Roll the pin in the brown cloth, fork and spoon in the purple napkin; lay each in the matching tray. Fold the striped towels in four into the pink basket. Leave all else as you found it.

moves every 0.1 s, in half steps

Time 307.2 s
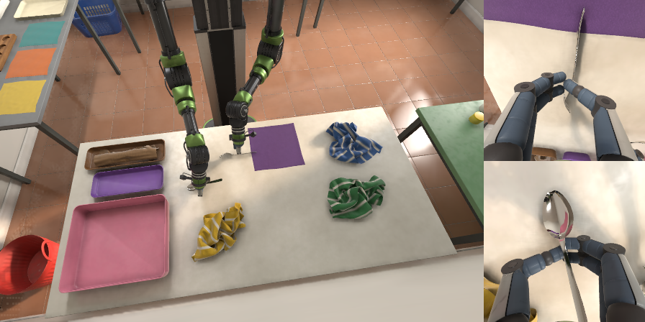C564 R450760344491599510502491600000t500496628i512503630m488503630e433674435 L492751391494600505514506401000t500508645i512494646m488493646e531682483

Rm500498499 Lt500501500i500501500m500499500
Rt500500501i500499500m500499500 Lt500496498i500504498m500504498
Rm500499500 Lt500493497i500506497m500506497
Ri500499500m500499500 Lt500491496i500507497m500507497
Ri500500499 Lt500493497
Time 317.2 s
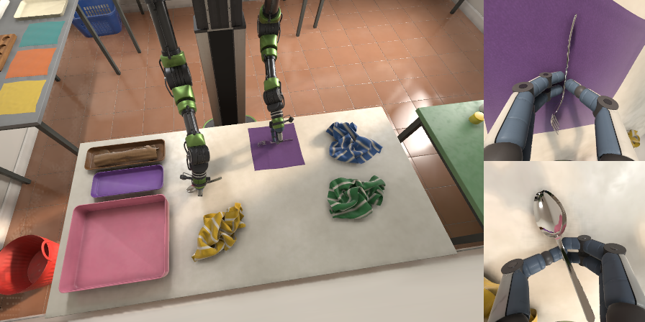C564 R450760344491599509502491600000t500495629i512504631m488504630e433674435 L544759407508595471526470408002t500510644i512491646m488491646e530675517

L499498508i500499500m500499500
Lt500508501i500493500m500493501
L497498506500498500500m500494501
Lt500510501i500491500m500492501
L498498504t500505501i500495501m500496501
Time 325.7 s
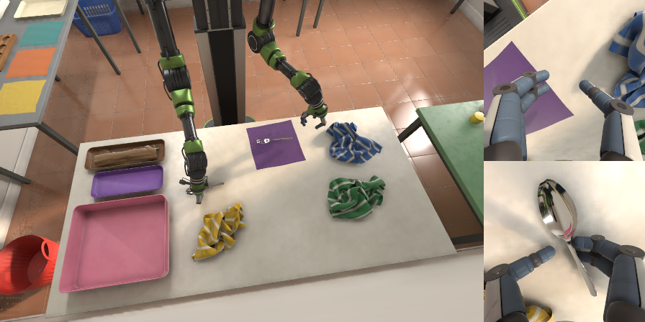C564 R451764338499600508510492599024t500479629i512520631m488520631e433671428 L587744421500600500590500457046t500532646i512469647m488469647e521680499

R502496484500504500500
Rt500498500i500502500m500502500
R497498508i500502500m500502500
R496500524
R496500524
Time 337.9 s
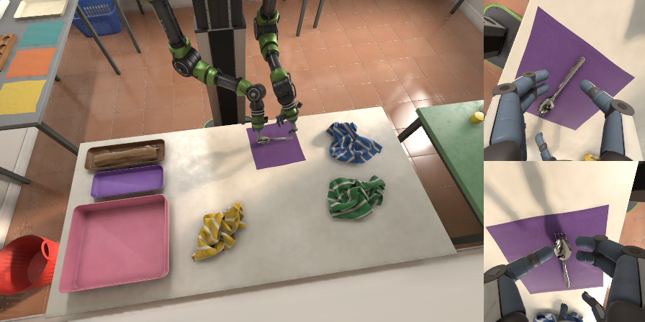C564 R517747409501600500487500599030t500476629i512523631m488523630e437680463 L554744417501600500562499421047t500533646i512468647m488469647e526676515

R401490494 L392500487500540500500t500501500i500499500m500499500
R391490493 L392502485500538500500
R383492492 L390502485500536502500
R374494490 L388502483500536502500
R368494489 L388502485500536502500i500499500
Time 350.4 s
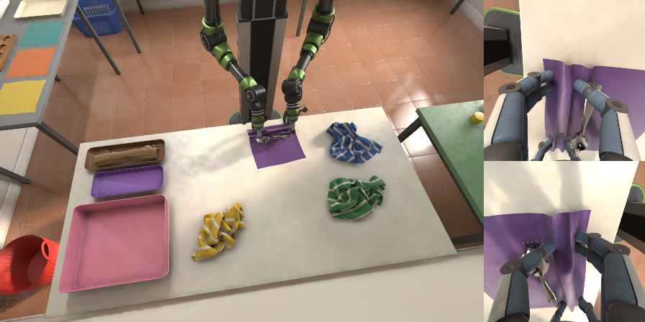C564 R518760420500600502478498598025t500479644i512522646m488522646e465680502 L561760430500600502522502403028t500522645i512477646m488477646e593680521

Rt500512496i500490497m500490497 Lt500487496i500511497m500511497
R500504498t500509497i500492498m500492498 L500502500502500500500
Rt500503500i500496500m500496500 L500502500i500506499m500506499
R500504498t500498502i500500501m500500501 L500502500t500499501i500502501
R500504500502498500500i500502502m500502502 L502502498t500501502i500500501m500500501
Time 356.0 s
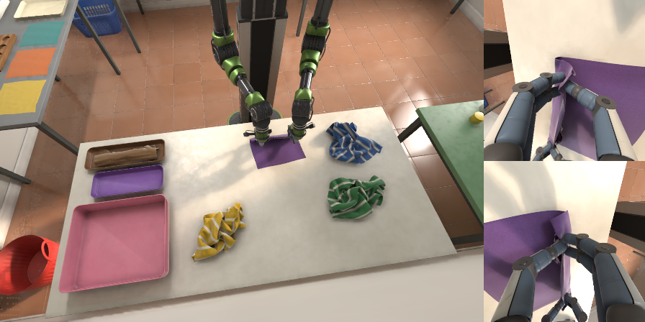C564 R520754407495594534481466592000t500495642i512507645m488506645e480681480 L563757413495594534519535408000t500505642i512493645m488493644e582681493

hold
R498498502
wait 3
Rt500507497i500494498m500494498 L500498500t500494498m500506498
R500498500498500500500t500501500i500499500m500499500 L500498498498500498500t500500501i500501499m500501500
R500498498496500498500t500493502i500504501m500505501 L500498496494500499500t500507502i500496501m500496501
R501498494492500499500t500490503i500508502m500508502 L499498494492500499500t500511503i500492502m500492502
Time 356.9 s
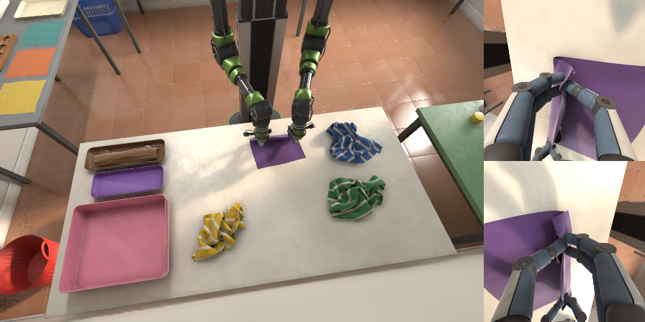C564 R520754407495594533481467592000t500492643i512508645m488508645e479681481 L563757413496594532519533407000t500508643i512492645m488492645e582681493

R501498492490500499500t500488503i500509502m500510502 L499498492490500499500t500512503i500491502m500491502
R503498490488500499500t500493502m500507501 L501498490488500497500
R503498488486500497500t500494500i500506500m500506500 L501498488484500498500t500505500i500495500m500495500
R503500488482500498500i500504500 L503500486480500496500t500504500i500496500m500496500
R501502488480500496500t500495500i500505500m500504500 L503502486478500496500t500504500i500496500m500495500
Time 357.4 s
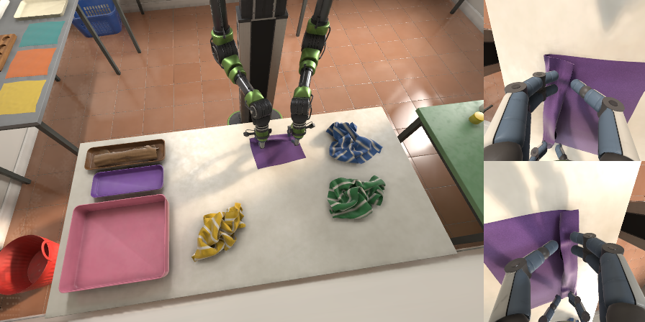C564 R520754404497597523480477595019t500481645i512518647m488518646e478681483 L564757410497598522520522404020t500519645i512482647m488483647e583681496

R501504486478500496500i500504500m500504500 L502504484478500496500t500504500i500496500
R502504482478500496500t500497500 L502504482480500498500i500497500m500497500
R504504478480500498500t500497500i500503500m500503500 L502502476480500498500t500503500i500497500m500497500
R506506473482500498500t500498500 L503504470482500498500
R507506469484500498500t500498500i500503500m500503500 L505504465484500498500t500502500i500498500m500497500
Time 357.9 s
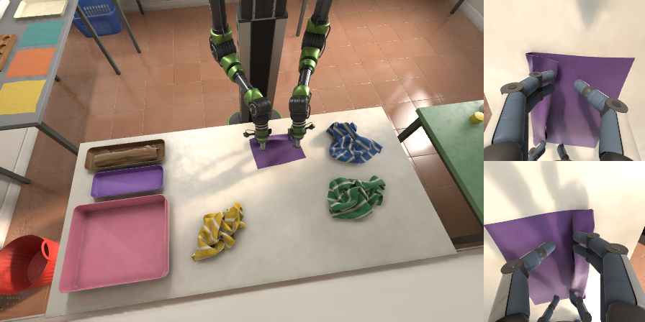C564 R521755399499600509480491598028t500477645i512522647m488522647e477682486 L564758404499600508520508402029t500523645i512478647m488478647e583682499

R507506465486500497500i500502500m500502500 L505502465488500499500i500498500
R507506465t500497500i500503500m500504500 L505500465490500499500t500503500i500497500m500497500
R507504463494500499500t500497500 L505496467i500497500
R507502463t500496500i500504500m500504500 L507492471t500504500i500496500m500496500
R507500465t500497500 L506488473
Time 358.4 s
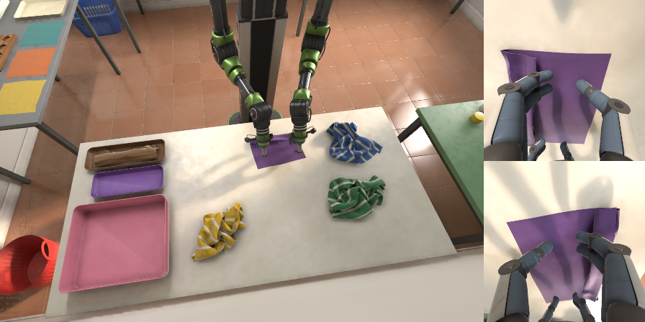C564 R523756391500600503480497598036t500473645i512526647m488526647e479681482 L566758397500600502520502402036t500527646i512474647m488474647e582681495

R505498467498500500500t500496500i500504500m500503500 L506484477498500500500t500504500i500496500m500496500
R505492467m500503500 L504482482
R505486469t500496500i500504500m500504500 L504478484t500504500i500496500m500496500
R507478471 L505474486
R506474477t500497500i500503500m500503500 L503472490i500497500m500497500
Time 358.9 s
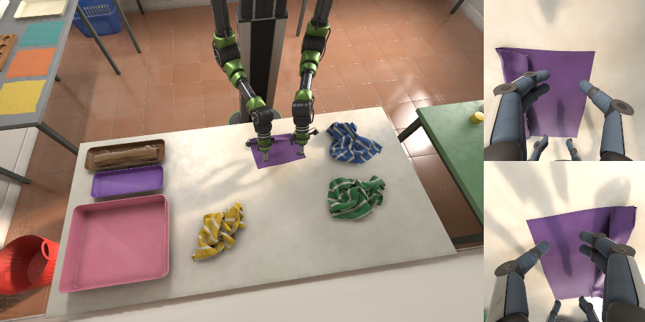C564 R524754384500600502480498598046t500468645i512531647m488531647e482681476 L567753393500600502520502402046t500532646i512469647m488469647e582681492

R504476482 L503476494
R503480488t500499500m500501500 L502482496t500501500
R501488494 L502488500
R502492498
hold
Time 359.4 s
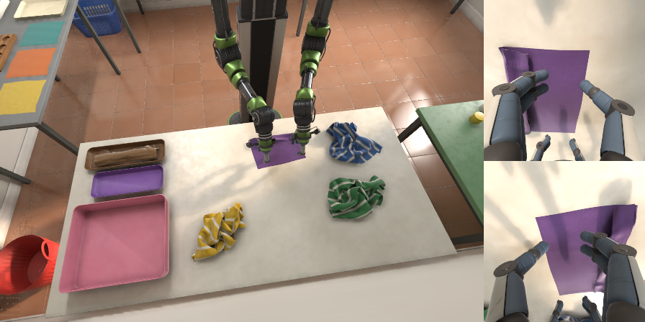C564 R524751382500600502480498598048t500467645i512532647m488532647e483680474 L567750392500600502520502402048t500533645i512468647m488468647e582681491

hold
hold
R500502500 L498502500
R498506500t500501500i500499500m500499500 L498506500t500499500i500501500m500501500
R498512498 L496514500500498500500
R498518498 L496518500502496500500
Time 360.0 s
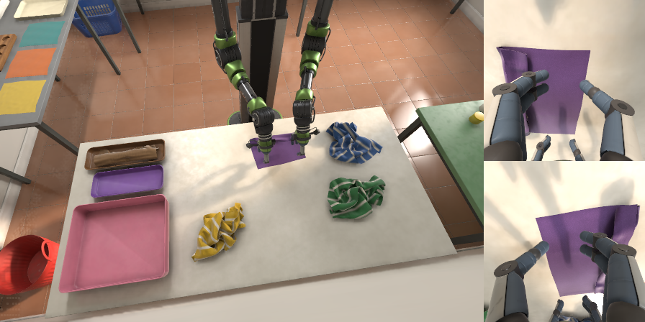C564 R524752381500600502480498598047t500467645i512531647m488531647e483680473 L567752391500600502520502402047t500532645i512469647m488469647e582681491

R500522496500498500500 L496522500
R500524496i500499500 L496524500502496500500t500499500i500501500m500501500
R500524496502498502500t500501500m500499500 L496526498500496500500
R500524496 L496524498500496500500
R498518498 L496520498500496500500
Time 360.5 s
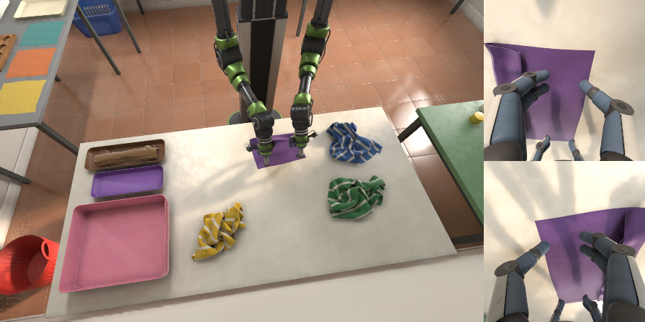C564 R524757380499600503479497598045t500468645i512531647m488531647e484680471 L566757391500600503523503403045t500532646i512469647m488469647e581680489

R498514498 L496514500
hold
hold
R500500502
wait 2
R500502502 L500502502
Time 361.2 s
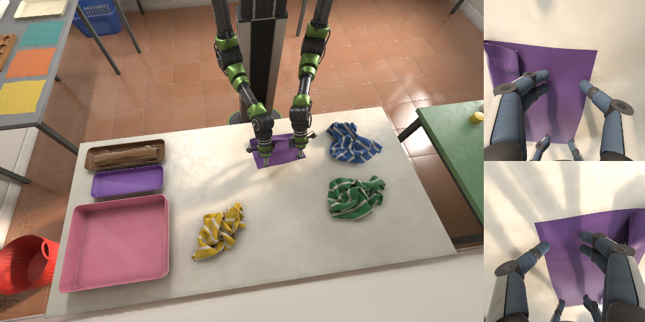C564 R524759380499600503479496598045t500468645i512531647m488530647e484679470 L566759391500600503524503403045t500531646i512469647m488469647e581680488

R500506502 L500506502
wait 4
L500500502
R500502502 L500504502
R500506502 L500506502
R500508504
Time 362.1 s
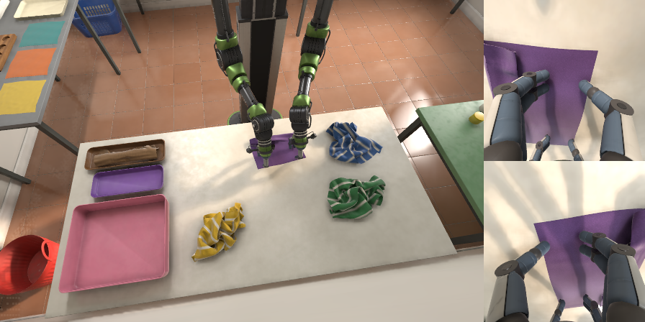C564 R524760380499600503479497598045t500469645i512531647m488530647e484679470 L566760391500600503524503403044t500531645i512469647m488469647e581680487

R498508504 L500506504
R498506504
Rt500502500i500498500m500498500 Lt500498500i500502500m500502500
Rt500505499i500495499m500495499 Lt500495499i500505499m500505499
Rt500502500i500498500m500498500 Lt500498500i500502500m500502500
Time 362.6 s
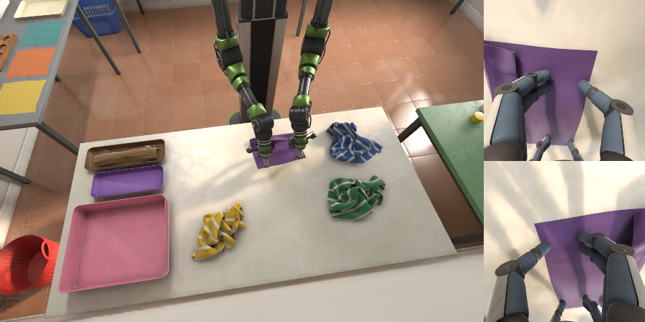C564 R524760380499600502479497598040t500471645i512528646m488528646e484679470 L566760391500600502524502403040t500529645i512472646m488472646e581680487

R499504506t500506499i500495499m500495499 L499506506t500494499i500505499m500505499
R499504506t500500501i500499500m500499500 L499504506t500500501i500501500m500501500
Rt500504499i500496499m500496499 Lt500496500i500504499m500504499
R499506506t500499501i500499500m500500501 Lt500492499i500507499m500507499
Rt500503500i500497500m500497500 L501506506504500502500t500490498i500508498m500508498
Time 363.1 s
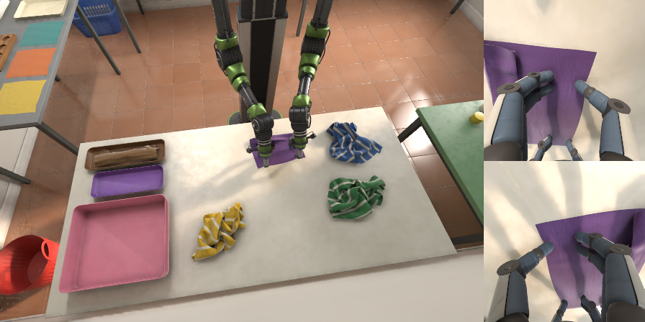C564 R524760380499600503479497598034t500474644i512525646m488525646e484679470 L565760391500600502524502403028t500522644i512477646m488477646e581680487

Rt500499501i500500501m500500501 Lt500493499i500506499m500506499
Rt500504500i500496500m500496499 Lt500506502i500496501m500496501
R497504506t500509498i500492498m500492498 Lt500509504i500495502m500496502
R497506508504500500500t500511497i500490497m500490497 L499504506t500511504
Rt500511497i500491497m500491498 Li500499501
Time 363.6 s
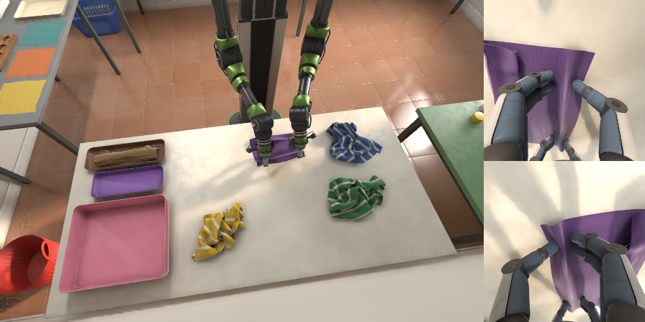C564 R524761381499600503479497598016t500484642i512517644m488517644e484679470 L565760391499600503524503403028t500522645i512476647m488476647e581680487

Rt500494503i500505502m500504502 Lt500508503i500501500
R500502502i500506502 L500506504t500501501m500502500
R500504502t500488505i500507503 L500506504t500496499i500504499m500504499
Rt500491504i500502501 L500504504t500492497i500507498m500507498
R498506504t500491504 Lt500490497i500507498m500507498
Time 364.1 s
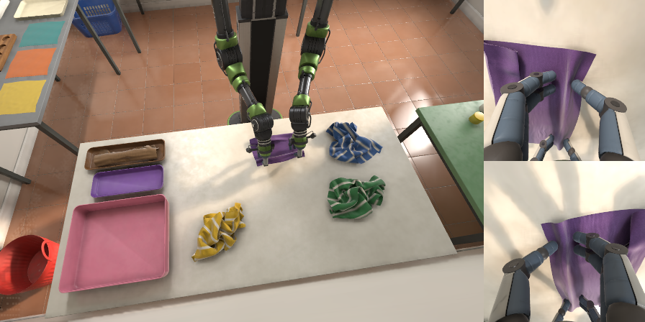C564 R524760381499600504479496598023t500481644i512521646m488522647e484679470 L565760392499600503524504403020t500518643i512481646m488481646e581680488

R498506504502500502500t500497502i500499500m500499500 L500504504t500502502i500501501m500500501
Rt500502500i500496499m500495499 L500502504502500500500t500502502i500500501m500500501
R498506504t500507498i500493498m500492498 L498504504t500506502i500497501m500497501
R499504506t500509497i500492498m500491498 Lt500505502i500500501m500499500
Lt500502501i500501500m500501500
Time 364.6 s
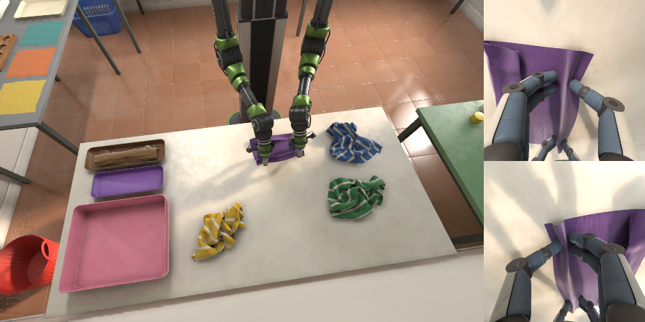C564 R524761381499600504479496598009t500488643i512515645m488514645e484679470 L565760392499600504524504403018t500516644i512481646m488481646e581680488

R498502504t500494503i500502502m500503502 L500506504502500502500t500498500i500504499m500504499
R498502502502500500500t500492504i500503502m500504502 L501504506t500493498i500507498m500507498
R498504502t500491504m500505502 Lt500489496i500510497m500510497
R498506504t500495503i500501501m500501501 L500504504502500500500t500490496i500509497m500509497
Rt500495502 L498502502t500494498
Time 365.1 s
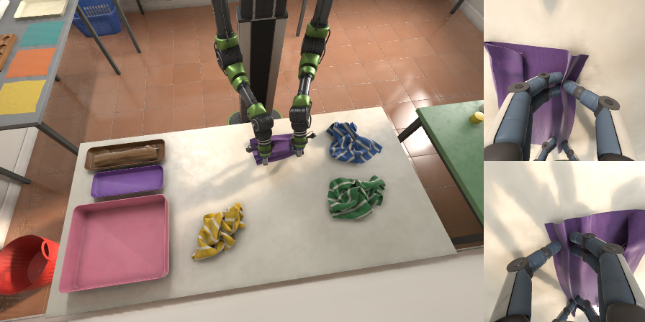C564 R524760381499600505479495598013t500486644i512516647m488517647e484679470 L565761393499600505524505403000t500506640i512491643m488491643e581680488

R498506504t500499501i500498500m500498500 L498502502502500500500t500497500m500503499
R498506504502500502500t500503499i500495498m500495498 L498502502t500501502i500501501m500501501
Rt500507497i500492497m500493497 L500504502
R499504506t500508497i500492497m500492497 Li500500501m500500501
R499502506502500500500t500508496i500492497m500492497 L500506504i500501501
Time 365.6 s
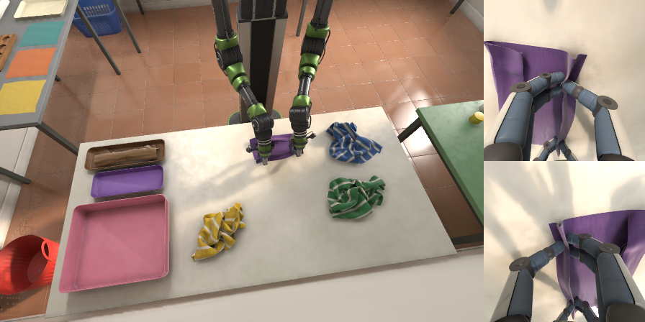C564 R524761382498600506479494598000t500493641i512509644m488509644e484679470 L565761393499600506524506403000t500505641i512492644m488492644e581680487

R498502504502500500500t500506498i500494498m500494498 L498506504502500500500t500501501i500500501m500500501
R500502502t500505499i500495499m500495499 L498504504t500499500i500501500m500501500
R500504500502500500500 L500504504502500502500i500501500
R500506502t500505499m500495499 L500504504502500502500t500496499i500504499m500504499
R498506504502500500500i500495498 Lt500495499
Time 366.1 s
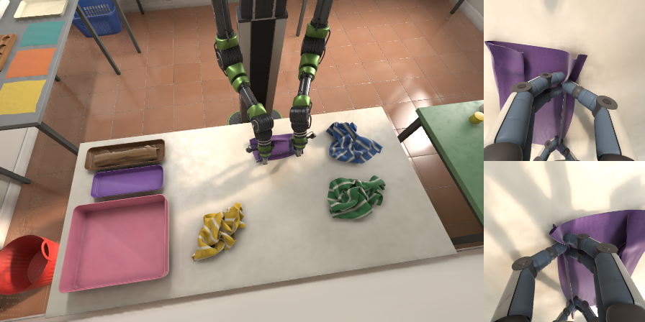C564 R524761382499600507479493597000t500495641i512507644m488507644e484679470 L565761393498600507524507403000t500505642i512493644m488493644e581680487

R498506504502500502500t500506498i500494498m500494498 L501504506504500500500t500494498i500505499m500505499
R498504504 L501506506t500493497i500506498m500506498
R498504504504500502500 L501506506504500500500
Rm500494498
R498506504t500506497i500494498 L501504506504500502500m500506498
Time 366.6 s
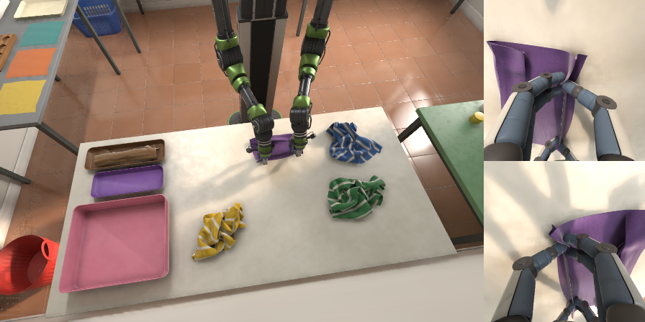C564 R524761382498600509479491597000t500496642i512507644m488507644e485679469 L565761393498600509524509403000t500505642i512493644m488493644e581680486

R499506506504500500500
L501506506504500502500
Ri500494498
R498504504
Rm500494498
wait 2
R499498506 L501500506
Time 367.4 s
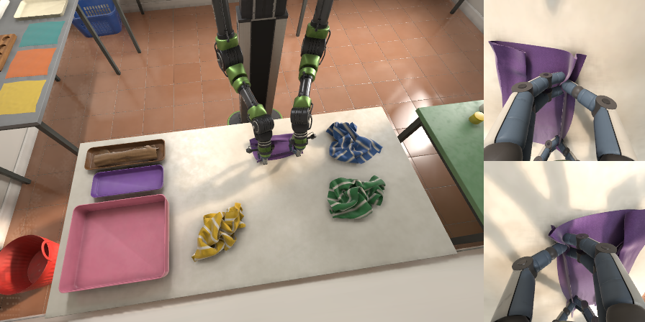C564 R524761382498599510479490597000t500495642i512506644m488507644e485679468 L565761393497599511524511404000t500505642i512493644m488493644e581680485

R499490506498502500500 L499494508500502498500
R497478510496502500500 L499484512496504498500
R497466514494504501500t500507497 L498474516494506497500
R498460520492504499500 L498468518492506497500
R498460522490502499500m500493497 L496468522490504497500
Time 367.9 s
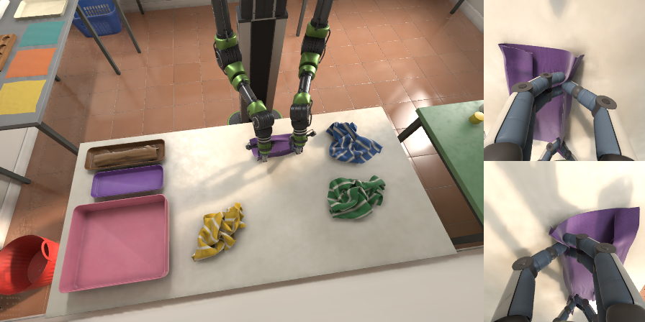C564 R523757384498600508480491598000t500495642i512506644m488507644e483680473 L565758395499600509522509403000t500505642i512493644m488493645e581681490

R497464528490502499500i500493498 L496470524490502499500
R495466533488500497500 L497472530488502499500
R494470539488500497500 L495476533488502497500
R494474543486500497500t500508497i500493497 L493480537486500497500
R494482547486500499500 L494486539486500497500
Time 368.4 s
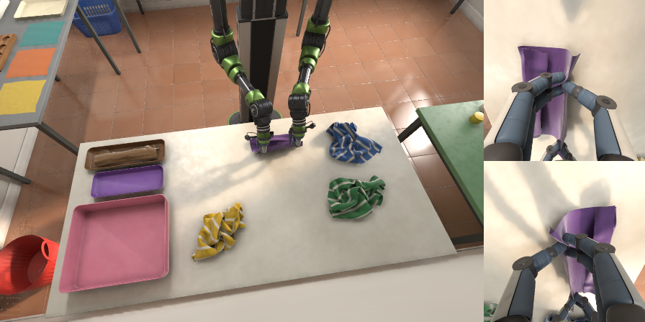C564 R523750391500600499481501598000t500495642i512506645m488507644e478682484 L564752401501600499520499402000t500505642i512493644m488493645e584682500

R492490547486500499500 L494492541486500499500
R492496547488500499500m500492497 L494496541488500499500
R492498547488500497500 L494500543488500497500
R493500549488500497500t500508496 L494502543488500497500
R493500549488500497500 L494504545486500497500
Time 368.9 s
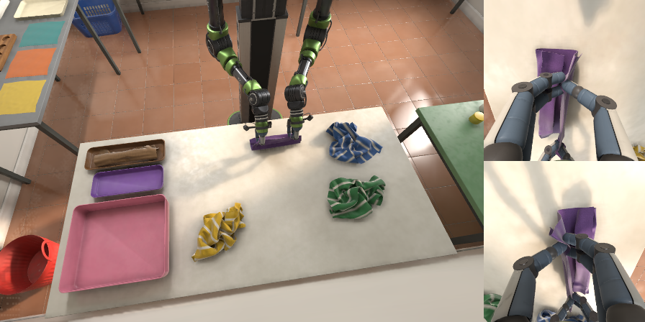C564 R521748400501599489481511598000t500495642i512506645m488507645e471681495 L562751409502599490520489403000t500505642i512493644m488493645e588681511

R494504549486500497500i500492497 L494506543486500499500
R494506549486500497500 L494510543486500499500
R494514547486500497500 L494512543486500499500i500507497
R492518545486500497500 L494516543486500497500
R494522543486500497500 L496518543488500497500
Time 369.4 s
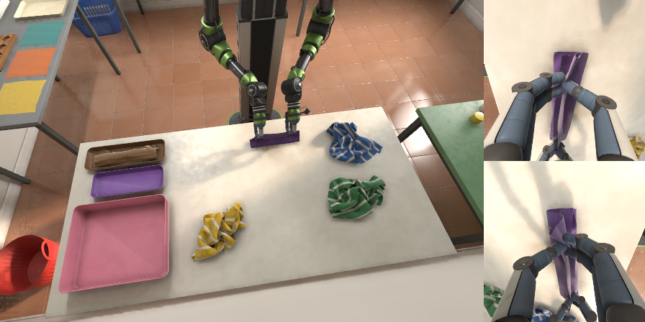C564 R520750409502598480482520596000t500495642i512506645m488507645e463679504 L561753417503598480520480404000t500505642i512493644m488493644e593680521

R494524543488500499500 L494520541488500497500
R494526541490500499500 L494522539490500499500t500493497
R494528539492500499500 L493520537490502499500
R493528537494500499500 L493518535
R495528533 L495516533
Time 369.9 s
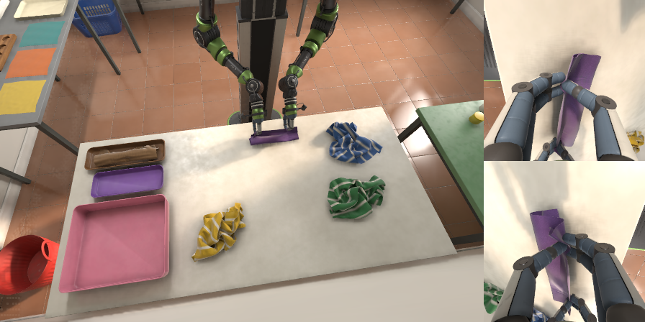C564 R519756418503596472482529594000t500495642i512506645m488507645e456678507 L560757425504596472519471406000t500505642i512493644m488493645e599678525

R496524526 L496514526
R498518518 L498510520
R499510512
hold
hold
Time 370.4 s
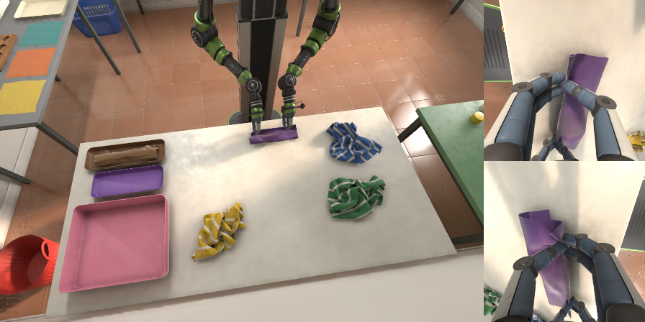C564 R518759422504596471482529594000t500495642i512506645m488507645e454677507 L560759429504596471519471406000t500505642i512493644m488493645e601677525

hold
L498500502t500494498i500506498
R500500502t500504498i500496498m500495498 Lt500495498i500505498m500505498
R501500506t500497501i500502500m500501500 L499498506498500500500t500498499i500502499m500502499
R501500508t500490503i500507501m500507502 L499498506t500506502i500497501m500496501
R499498508t500488503i500509501m500509502 L499498508t500511503i500493502m500493502
R499498508 L499500508t500512503i500492502m500492502
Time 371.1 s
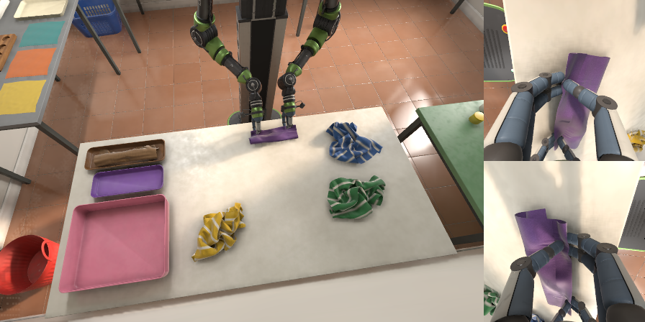C564 R518759423504596471482529594002t500490644i512509646m488509646e453677507 L559759430504596471519470406000t500507643i512492645m488492645e602677526

R499498508t500493501i500507501m500506501 L499500510t500510502i500492501m500492501
R499500510m500504500 L499500510t500505501
R499500510t500496500i500505500m500505500 L499500510502500500500t500505500i500495500m500495500
R499500510502500500500t500497500m500505500 L499500510i500495500m500496500
R499500512504500500500t500496500i500506500m500508500 L497500512504498502500t500505500i500493500m500495500
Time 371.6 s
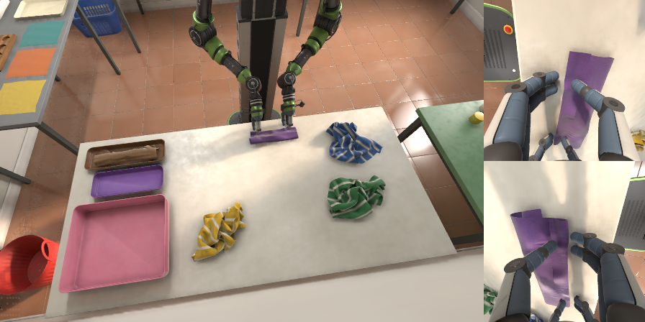C564 R518759425504596471482529594020t500480646i512518646m488517646e452677508 L559759432504596471519471406020t500520645i512483646m488482646e603677526

R498500518506500499500m500508500 L498498518506500501500i500492500m500494500
R496498526508500501500t500495500i500506500m500510500 L496498526508500501500t500504500i500490501m500492501
R495498533510498503500i500506501m500509501 L495496533510500501500t500504500i500490501m500491501
R495494533512500503500t500495500i500507501m500510501 L495494531512500503500t500505500i500490501m500491501
R496490526512500503500t500496499i500505500m500510500 L496490526514500503500t500505500i500491501m500491500
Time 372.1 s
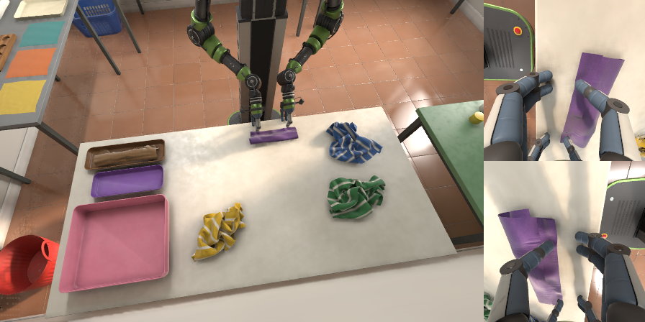C564 R517759430503597477481523596035t500474646i512525647m488527646e449676508 L558759437504597477520477405036t500526645i512472646m488473647e605676527

R498482518514500501500t500496500i500504500m500509500 L498482518514500503500t500504500i500492500m500494500
R499474510514500501500t500496500i500503500m500502500 L499474512514500501500t500505500i500497500
R502468498514500501500t500496500i500503500m500499500 L500468498512500501500i500501500m500499500
R505468486514502503500t500494500i500505500m500499500 L501468484512502503500t500505500i500501500m500499500
R509468469514502503500 L501468468514504503500
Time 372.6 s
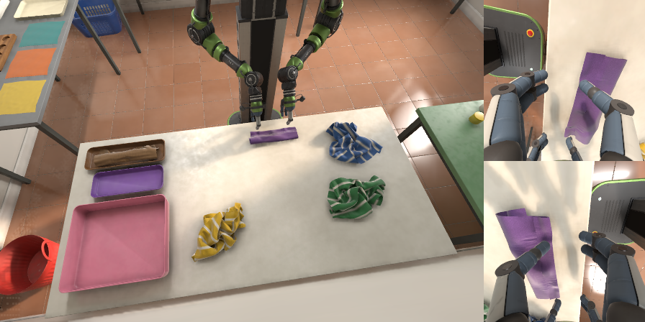C564 R517754431502599487482513597047t500468645i512531647m488533646e450676510 L558754439502599487520487403048t500532645i512467647m488468647e604676528

R512470457512504503500t500496500i500504500m500502500 L502470456514506503500t500504500i500497500m500497500
R513476451512504501500t500497500i500503500 L504476451512506501500
R513482449510504501500t500496500i500504500m500504500 L503482449510506501500t500504500i500496500m500496500
R511488451508504501500t500497500 L504488451508504499500
R511492451508502501500t500497500i500504500m500504500 L504492451508504499500t500503500i500497500m500497500
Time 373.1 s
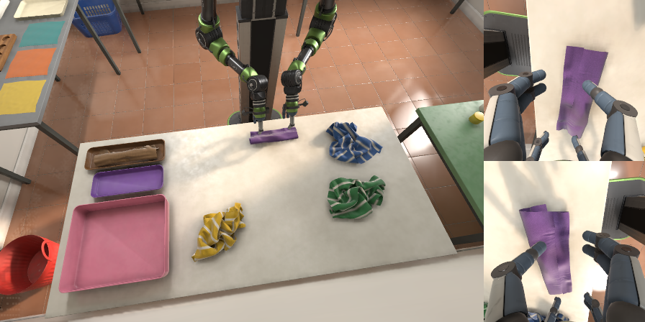C564 R520749422501600496484504599056t500462645i512536647m488536646e460679505 L558749429500600496516496401057t500537645i512464647m488464647e596679524

R510496453506502501500 L504496453t500502500
R510496455506502501500t500498500 L504498457506502501500t500502500i500498500m500498500
R509498463 L503498466m500498500
R506498473 L502498474
R503498486 L501498486
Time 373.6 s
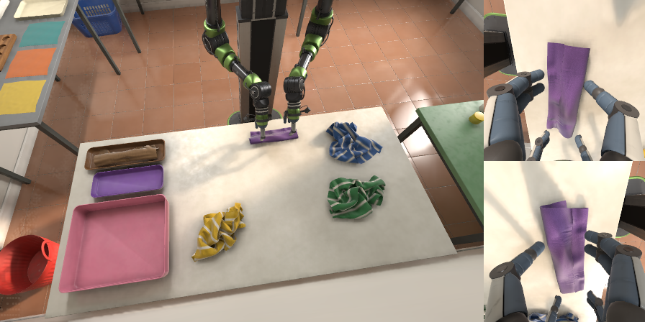C564 R521749413500600500485500599061t500460645i512538647m488538646e468681498 L559749421500600500515500401061t500540645i512462647m488462647e590680517

L499498494
hold
hold
hold
R504500502 L508496501500498500500m500501500
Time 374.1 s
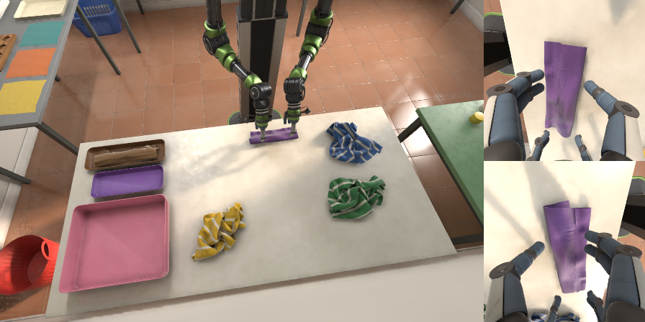C564 R522749412500600500486500599061t500460645i512539647m488538646e468681498 L559749420500600500515500401061t500540645i512462647m488461647e590681516

R508500501502500500500 L516492502500494500500t500499500i500501500
R514502501t500504500i500497500m500497500 L530486503500486500500t500496500i500503500m500503500
R518502500t500503500 L540482502500480500500t500498500i500502500
R522504500502498500500t500503500 L550478501500476500500t500495500i500504500m500504500
R524504500t500508499i500493499m500494500 L554476501500476500500t500499500i500502500m500502500
